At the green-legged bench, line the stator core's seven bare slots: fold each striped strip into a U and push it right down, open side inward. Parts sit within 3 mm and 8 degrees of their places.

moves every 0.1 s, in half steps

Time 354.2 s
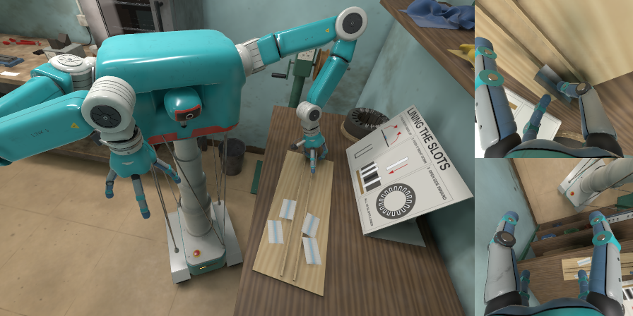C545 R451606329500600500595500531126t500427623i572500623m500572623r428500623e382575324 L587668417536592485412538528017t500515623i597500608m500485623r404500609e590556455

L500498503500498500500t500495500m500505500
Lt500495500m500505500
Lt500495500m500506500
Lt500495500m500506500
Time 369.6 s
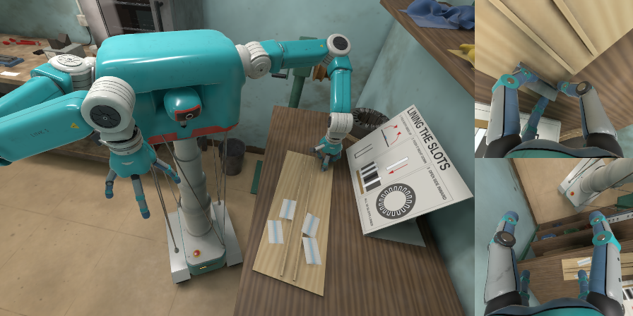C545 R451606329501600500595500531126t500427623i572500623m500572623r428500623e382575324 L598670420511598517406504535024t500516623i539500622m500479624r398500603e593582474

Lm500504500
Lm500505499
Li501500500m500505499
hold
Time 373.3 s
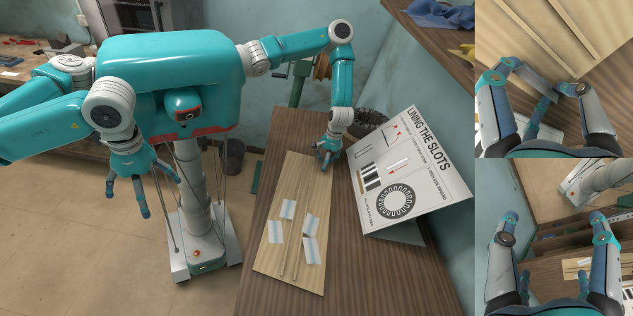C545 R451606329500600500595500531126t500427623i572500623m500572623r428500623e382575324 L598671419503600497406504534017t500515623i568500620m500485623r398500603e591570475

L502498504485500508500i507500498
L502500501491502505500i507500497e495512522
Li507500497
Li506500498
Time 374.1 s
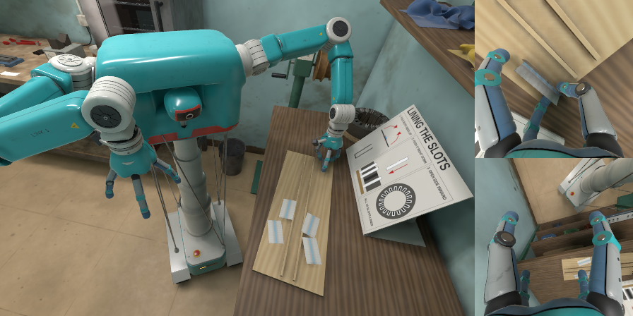C545 R451606329500600500595500531126t500427623i572500623m500572623r428500623e382575324 L598671419499599490406503534016t500515623i581500616m500485623r398500603e590570479

Lt500497500i503500499
Li503500499
Li503500499
Li503500499
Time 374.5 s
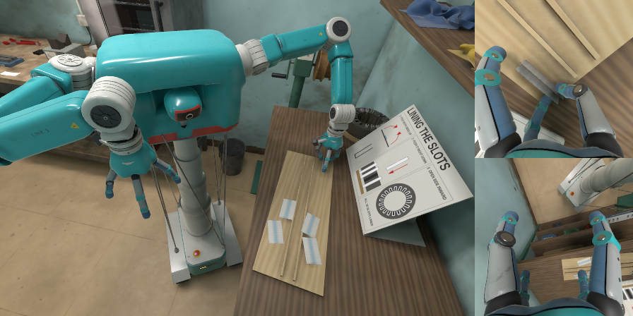C545 R451606329500600500595500531126t500427623i572500623m500572623r428500623e382575324 L598671419499599490406503534011t500512623i585500614m500488624r398500603e590570479

Li503500499
Li503500498
Li503500498
Li503500498
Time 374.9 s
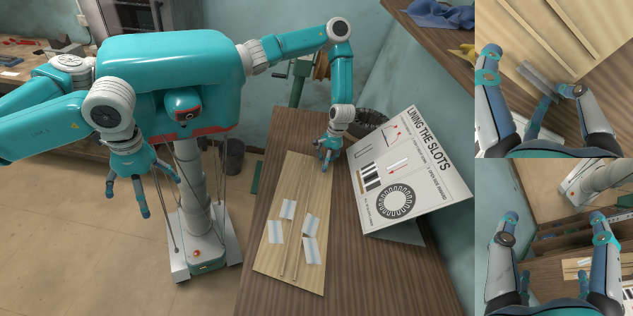C545 R451606329500600500595500531126t500427623i572500623m500572623r428500623e382575324 L598671419499599490406503534011t500512623i589500612m500488624r398500603e590570479

Li502500499
Li502500499
Li502500499
Lt500498500i502500499m500502500
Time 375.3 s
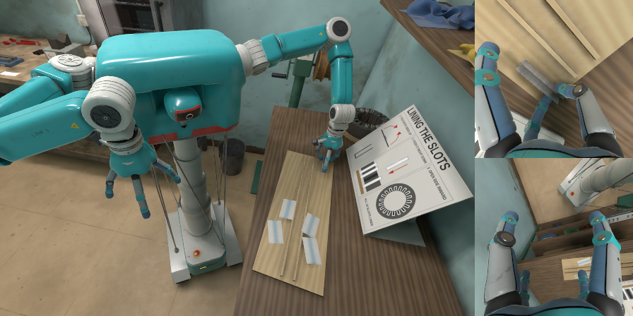C545 R451606329500600500595500531126t500427623i572500623m500572623r428500623e382575324 L598671419499599490406503534011t500512623i591500611m500488624r398500603e590570479

Li502500499
Li502500499
Li502500498m500503499
Lt500499499i502500498m500504498
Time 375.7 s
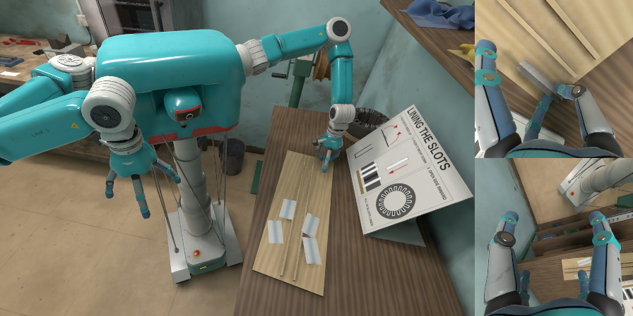C545 R451606329500600500595500531126t500427623i572500623m500572623r428500623e382575324 L598671419499599490406503534008t500510624i594500610m500489624r398500603e590570479

Lt500498498i502500498m500504498
Li502500499m500504498
Lm500502499
Lt500499500i502500499m500500501
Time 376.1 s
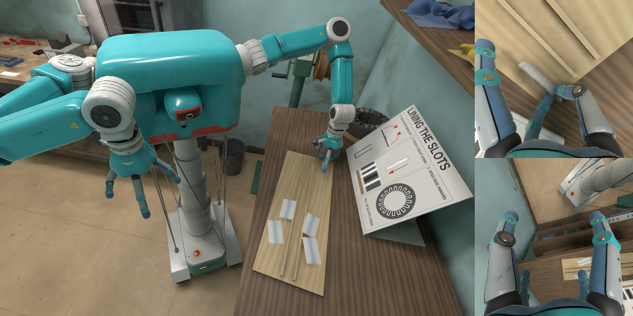C545 R451606329500600500595500531126t500427623i572500623m500572623r428500623e382575324 L598671419499599490406503534004t500509622i595500609m500492622r398500603e590570479

Lt500500501i502500498m500498501
Lt500501502i503500498m500496502
Lt500501501m500496501
Li501500499m500499500
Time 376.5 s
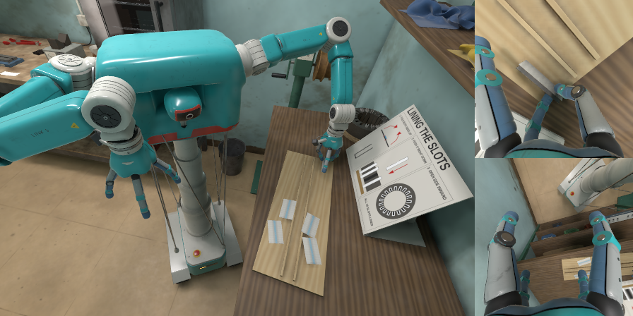C545 R451606329500600500595500531126t500427623i572500623m500572623r428500623e382575324 L598671419499599490406503534008t500510624i599500606m500489624r398500603e590570479

Li501500498
Li502500498m500502499
Li502500498
Lt500500499
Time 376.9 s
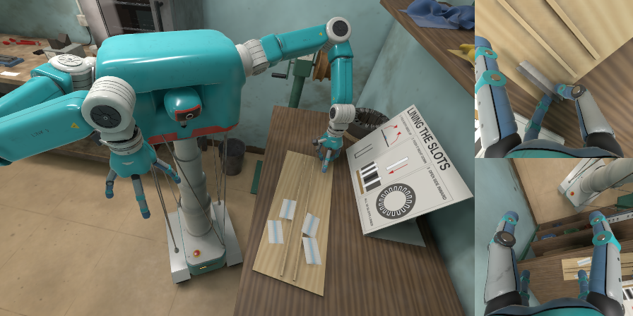C545 R451606329500600500595500531126t500427623i572500623m500572623r428500623e382575324 L598671419499599490406503534008t500510624i599500606m500489623r398500603e590570479

Lt500499499i502500498
Lm500503500
hold
Li501500499m500503500
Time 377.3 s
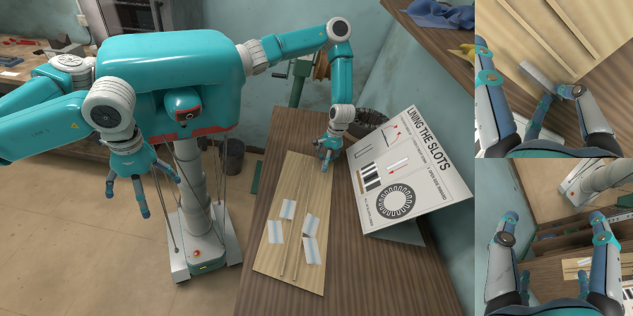C545 R451606329500600500595500531126t500427623i572500623m500572623r428500623e382575324 L598671419499599490406503534006t500510623i600500604m500490624r398500603e590570479

Li501500499m500503500
Lm500503500
Li501500499m500504499
Lt500499500m500505498
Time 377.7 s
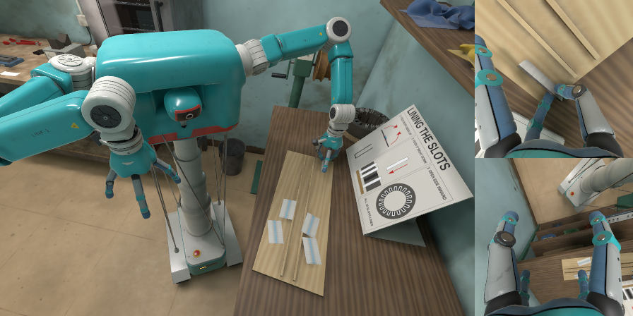C545 R451606329500600500595500531126t500427623i572500623m500572623r428500623e382575324 L598671419499599490406503534004t500510623i601500604m500493624r398500603e590570479

hold
Lm500502498
Lm500499499
Lm500497500
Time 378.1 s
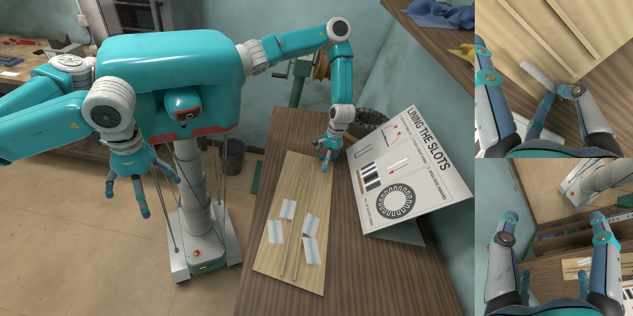C545 R451606329500600500595500531126t500427623i572500623m500572623r428500623e382575324 L598671419499599490406503534003t500510623i601500603m500494623r398500603e590570479

hold
Lm500498501
Lm500501500
hold
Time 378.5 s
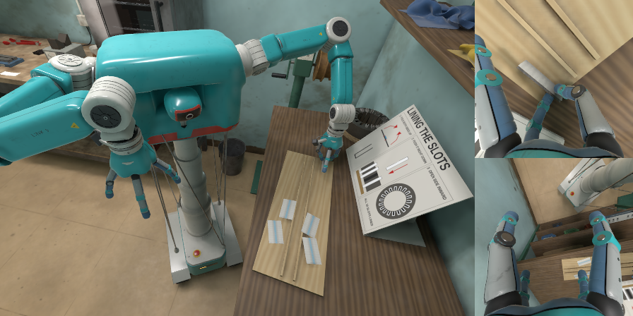C545 R451606329500600500595500531126t500427623i572500623m500572623r428500623e382575324 L598671419499599490406503534005t500510623i601500603m500491624r398500603e590570479

Lt500502500m500503500
Lt500503500m500504499
Lt500503500m500504499
Lt500501500m500504498
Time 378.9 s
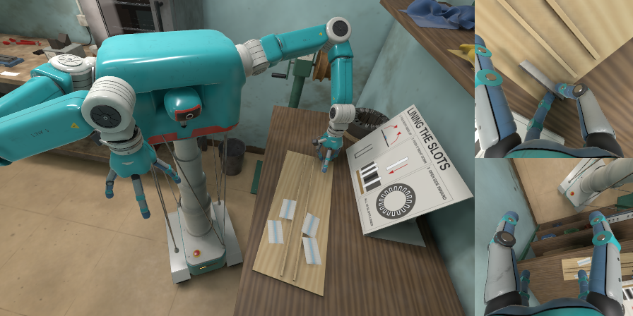C545 R451606329500600500595500531126t500427623i572500623m500572623r428500623e382575324 L598671419499599490406503534005t500512623i601500603m500494623r398500603e590570479

Lt500499500
Lt500498500m500500499
Lt500497499m500497500
Lt500497499
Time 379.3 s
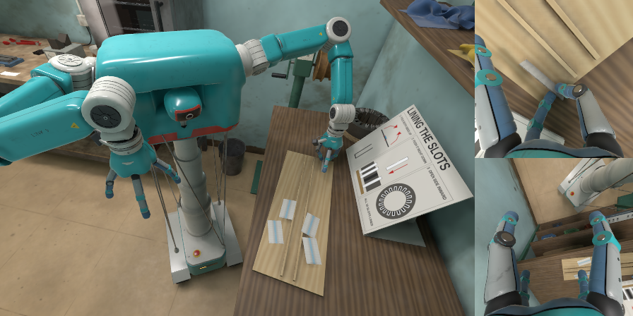C545 R451606329500600500595500531126t500427623i572500623m500572623r428500623e382575324 L598671419499599490406503534003t500511623i601500603m500495622r398500603e590570479

Lt500497499m500496501
Lm500496502
Lt500500501m500499501
Lt500502500m500502500
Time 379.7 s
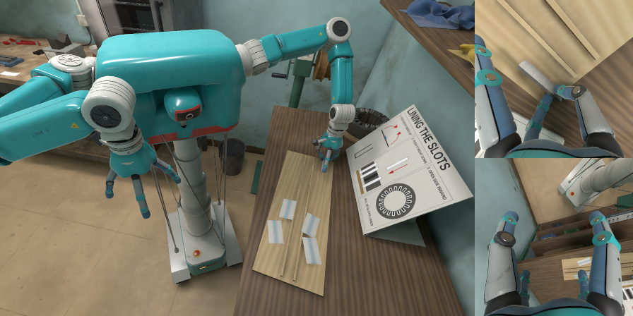C545 R451606329500600500595500531126t500427623i572500623m500572623r428500623e382575324 L598671419499599490406503534006t500509623i601500603m500490624r398500603e590570479

Lt500502500
Lm500504499
Lm500505498
Lm500505498
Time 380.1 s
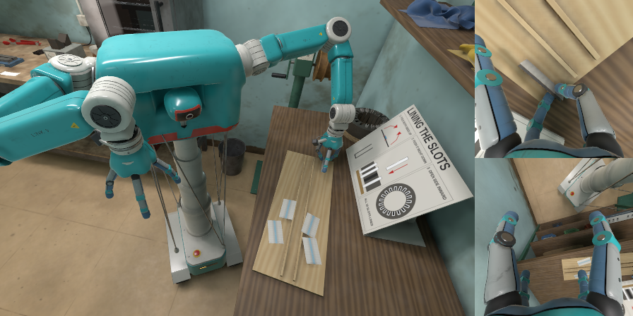C545 R451606329500600500595500531126t500427623i572500623m500572623r428500623e382575324 L598671419499599490406503534005t500511623i601500603m500493623r398500603e590570479

hold
Lt500500501
Lm500500499
Lt500499501m500498500e499512507
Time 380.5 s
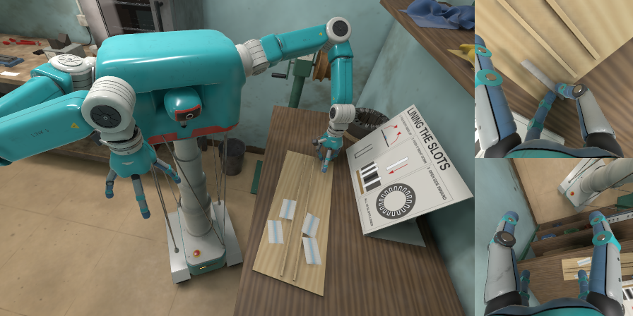C545 R451606329500600500595500531126t500427623i572500623m500572623r428500623e382575324 L598671419499599490406503534003t500512624i601500603m500496622r398500603e590570479

L500498500t500498500m500497501e496534523
Lt500498498m500496501e492550538
Lt500499498m500497501e491554536
L498498499t500502499m500498501e489560532
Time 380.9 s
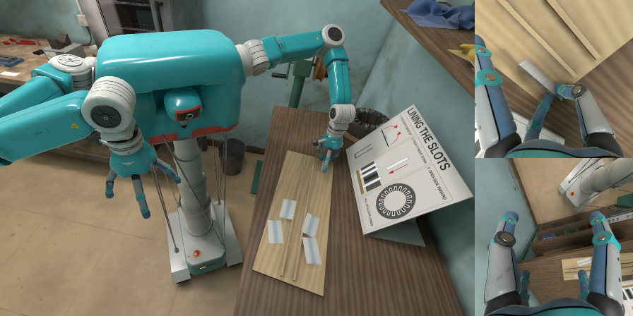C545 R451606329500600500595500531126t500427623i572500623m500572623r428500623e382575324 L598671420499599490406502534005t500510623i601500603m500491623r398500603e588579485

L498498499t500501500m500501501e487558528
Lm500502500e490540518
hold
Lm500503498
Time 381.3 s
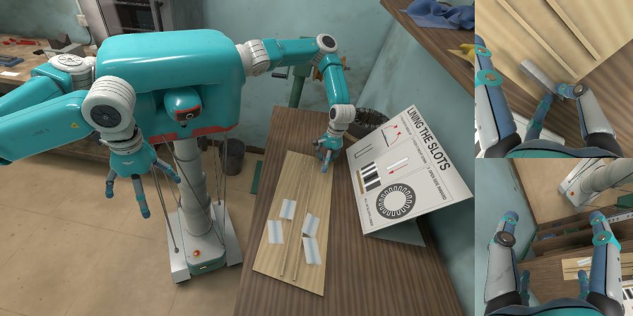C545 R451606329501600500595500531126t500427623i572500623m500572623r428500623e382575324 L598671419499599490406502534007t500512623i601500603m500491624r398500603e586587489

Lt500499501m500504498
Lm500504498
Lt500498501m500504498
Lt500498499
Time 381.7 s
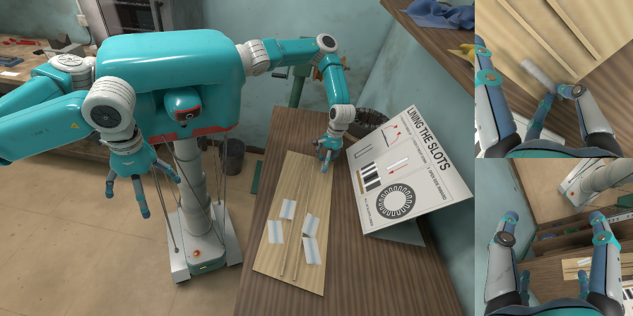C545 R451606329500600500595500531126t500427623i572500623m500572623r428500623e382575324 L598671419499599490406502534003t500511624i601500603m500495623r398500603e586587489

Lm500501499
Lt500501499
L502490501500500503500t500503499m500498501
L502478501t500503499m500497501
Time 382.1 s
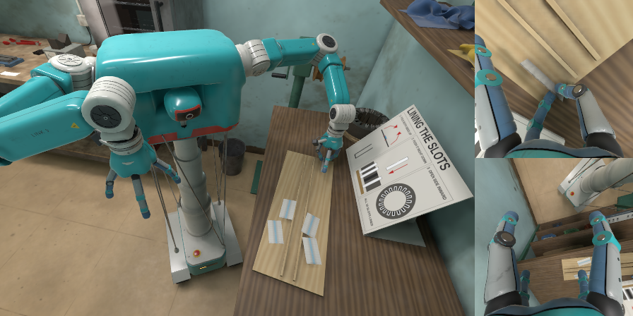C545 R451606329500600500595500531126t500427623i572500623m500572623r428500623e382575324 L598670419498599490406502534004t500512623i601500603m500495622r398500603e586586489

L502462504500500503500t500501499m500497502
L503450505502500501500t500499500m500499501
L509442510t500498501m500501500
L514440514
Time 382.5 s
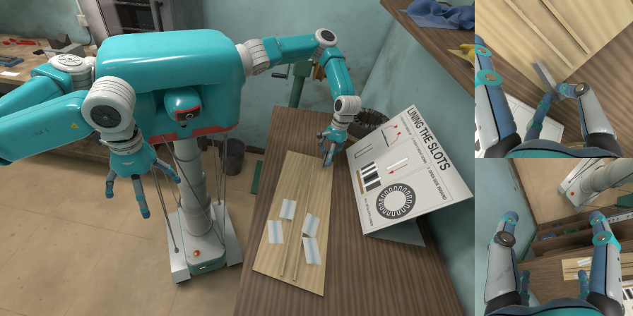C545 R451606329500600500595500531126t500427623i572500623m500572623r428500623e382575324 L599661420497600491406501534008t500513623i601500603m500492624r398500603e585582492

L514448517t500498500m500502499e487508525
L514458517t500497499m500503498e485524524
L511474512t500496499m500504498e490522515
Lm500504498
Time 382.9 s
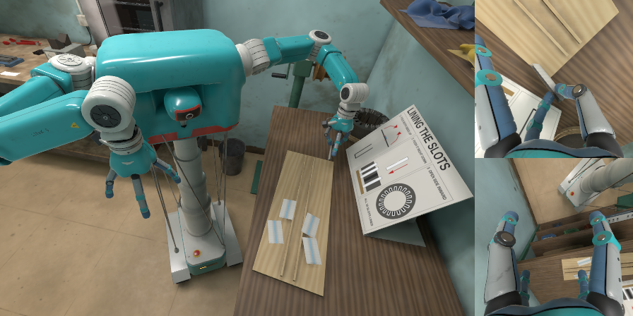C545 R451606329500600500595500531126t500427623i572500623m500572623r428500623e382575324 L602652424497599490406500534003t500510623i601500603m500494623r398500603e582585497

Lt500498499
Lt500500499m500502499
Lt500502499m500501500
Lt500503499m500500501
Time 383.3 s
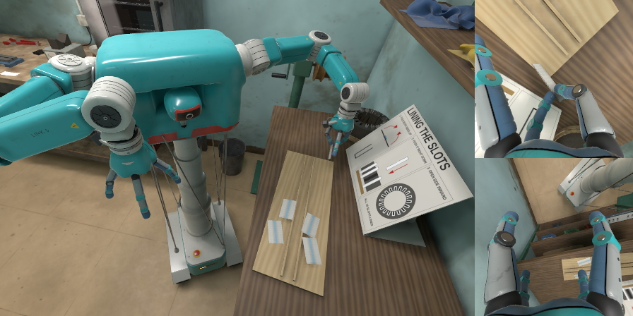C545 R451606329500600500595500531126t500427623i572500623m500572623r428500623e382575324 L602652424497600491406500534003t500510623i601500603m500494623r398500603e582586497

Lt500503500m500499501
Lt500501501
Lt500499501
hold
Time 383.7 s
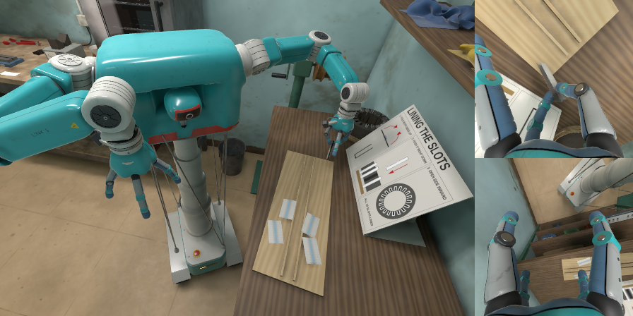C545 R451606329500600500595500531126t500427623i572500623m500572623r428500623e382575324 L602652424497600491406500534006t500513623i601500603m500493624r398500603e582586497

hold
Lt500498499m500500499
Lt500497499m500499499
L502496507500492500500t500496499m500498500
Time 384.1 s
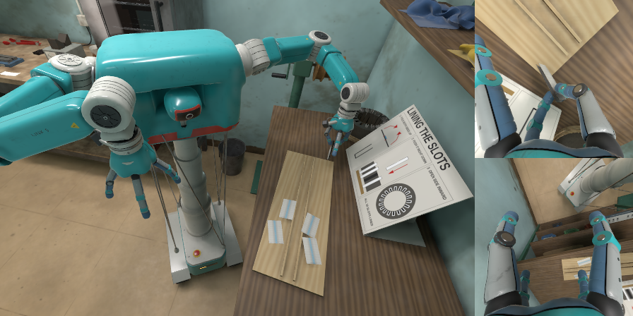C545 R451606329500600500595500531126t500427623i572500623m500572623r428500623e382575324 L602652424497600491406500534005t500512623i601500603m500493623r398500603e582586497

L509490518503474500500m500499500
L514486527504456498500m500501500e486526517
L520484532504444498500t500501500m500503499e483530520
L520484535506438499500t500503501e486516517
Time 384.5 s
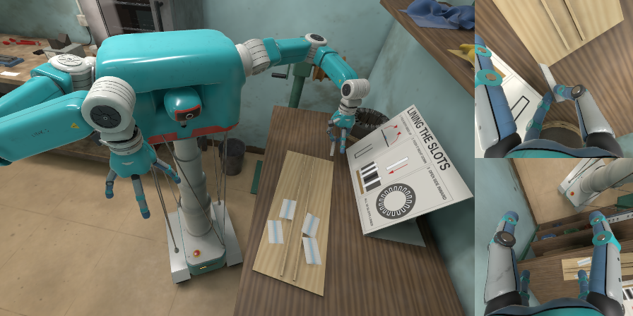C545 R451607329500600500595500531126t500427623i572500623m500572623r428500623e382575324 L605650429500600492400500505004t500509623i601500603m500492623r398500603e579589500

L522484539507438501500t500505502m500503500e488506514
L523486538507438501500t500503501m500502500e488522511
L523488538507438501500t500501500m500501500e487528513
L522488536506438502500t500498499m500500499
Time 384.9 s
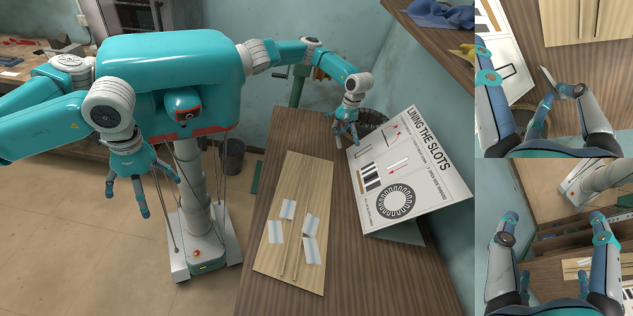C545 R451606329500600500595500531126t500427623i572500623m500572623r428500623e382575324 L610647437501600498409500460006t500513624i601500603m500494624r398500603e577593503

L522488539506438502500
L522488539505438504500t500497499m500499500
L522490539505438504500t500497499
L522490539505438504500
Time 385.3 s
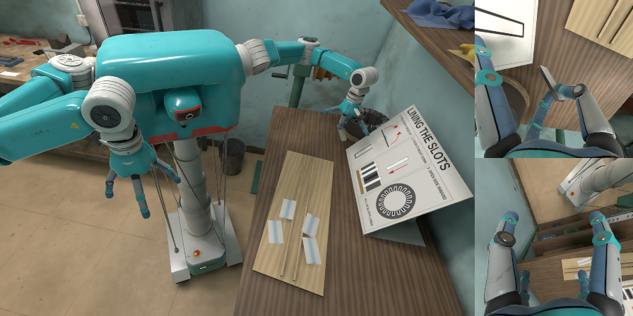C545 R451606329501600500595500531126t500427623i572500623m500572623r428500623e382575324 L615645445498600501437500423005t500511623i601500603m500493623r398500603e575594505

L522490539505438504500t500498499
L522492539503438505500t500499499m500501500
L524494540502438504500t500501499m500502499
L524496540501438506500t500502500m500503499
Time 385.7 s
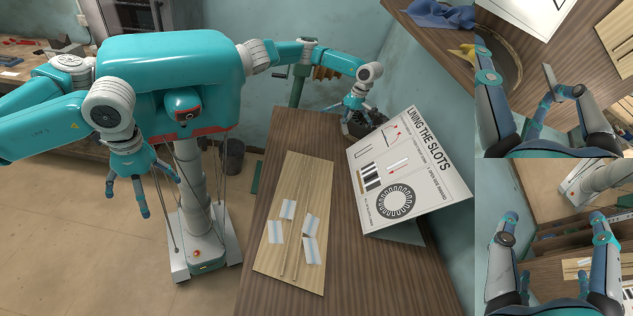C545 R451606329500600500595500531126t500427623i572500623m500572623r428500623e382575324 L619644454494600502478500402004t500510622i601500603m500493624r398500603e574594506

L524498540501438506500t500503501m500503499
L522502536501440506500t500501501m500501500
L519506534499446504500
L520508527499458504500t500499500m500499500
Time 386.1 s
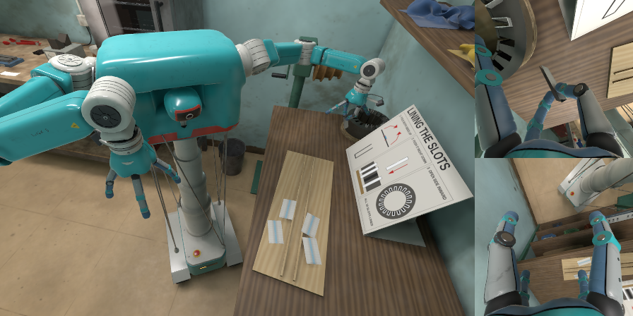C545 R451606329500600500595500531126t500427623i572500623m500572623r428500623e382575324 L624645461489599497523500403005t500512623i601500603m500494623r398500603e572596507

L523506519
L525502510501494498500
L522494508502500494500
L518488507503502490500
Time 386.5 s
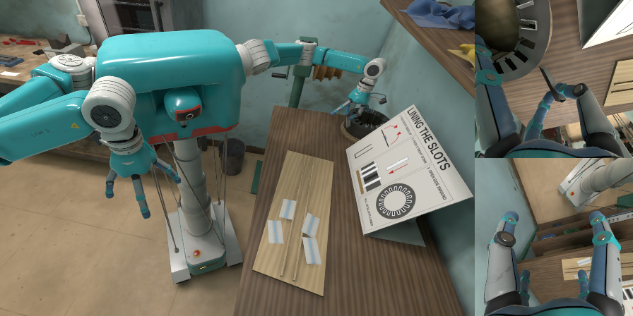C545 R451606329500600500595500531126t500427623i572500623m500572623r428500623e382575324 L629646464490599497532500405006t500512623i601500603m500493623r398500603e574596506

L518486507503500490500
L518486507503500490500
L518490507503500490500
L518492507503500490500
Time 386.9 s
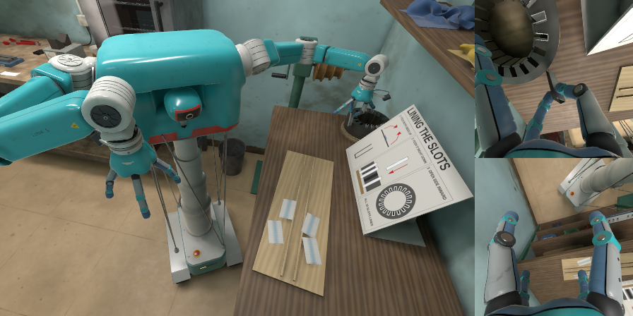C545 R451606329500600500595500531126t500427623i572500623m500572623r428500623e382575324 L633643466496600499532500405006t500512623i601500603m500493623r398500603e574594506

L519492508503500490500
L516490506502500491500
L507484504
L500476500
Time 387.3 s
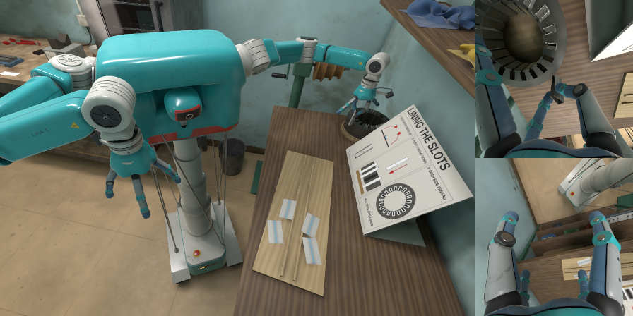C545 R451606329500600500595500531126t500427623i572500623m500572623r428500623e382575324 L636642467503600501532500405006t500512623i601500603m500493623r398500603e574593506

L497466500
L505464504499500504500
L519472508497500513500
L534488510494500523500
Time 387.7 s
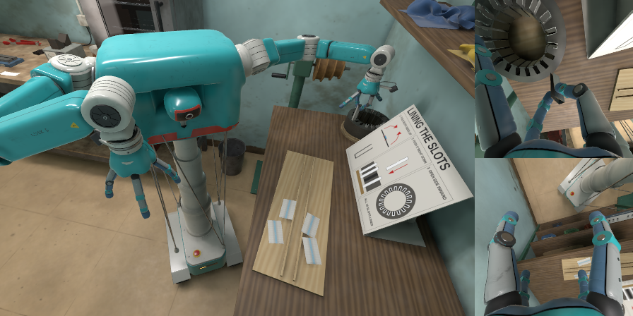C545 R451606329501600500595500531126t500427623i572500623m500572623r428500623e382575324 L638635467499600500532500405006t500512623i601500603m500493623r398500603e576590504

L544502513491500529500
L547508516490500528500
L541510516494500523500
L534506515495500519500
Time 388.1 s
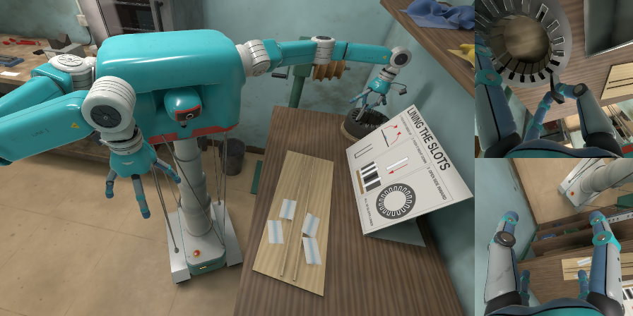C545 R451606329501600500595500531126t500427623i572500623m500572623r428500623e382575324 L645636469480598493532500405006t500512623i601500603m500493623r398500603e587587488

L519498511
hold
hold
L500498503
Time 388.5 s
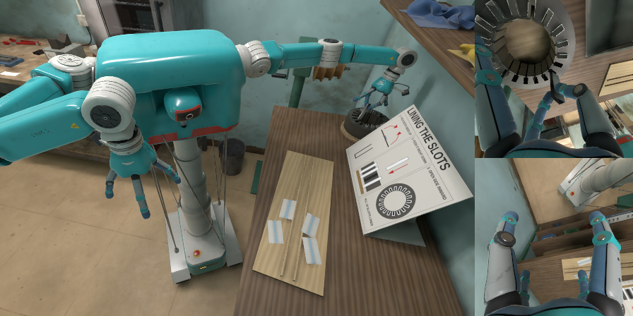C545 R451606329501600500595500531126t500427623i572500623m500572623r428500623e382575324 L648637471474596491531500405006t500512623i601500603m500493623r398500603e590586481

hold
hold
hold
hold
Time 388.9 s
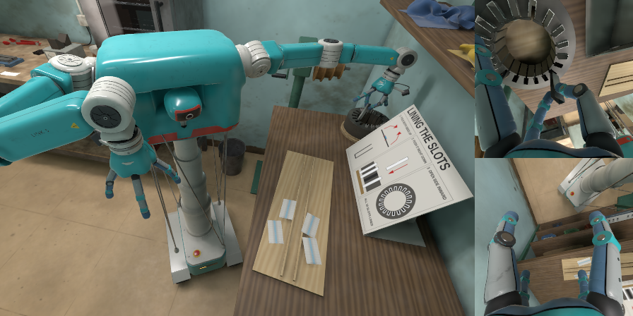C545 R451606329500600500595500531126t500427623i572500623m500572623r428500623e382575324 L649637471474596492531500405006t500512623i601500603m500493623r398500603e590586481

hold
hold
L497504503498498509500
L495506503496496515500
R500498500 L496506502
